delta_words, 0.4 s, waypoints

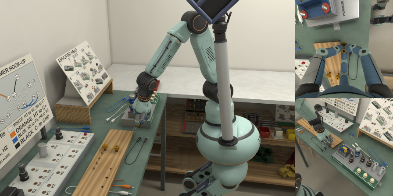R -52 724 1261, -17 96 20, 62 27 -74, 7, tips 0 -11 147, 10 5 147, -10 6 146. Base. Camera 1668, -1 42 91, 100 1 0

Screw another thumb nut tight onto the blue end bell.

R left 40 down 8 near 30 tipaway 22 tipleft 18 close 7t500510495i489492493m509493494 B500500500
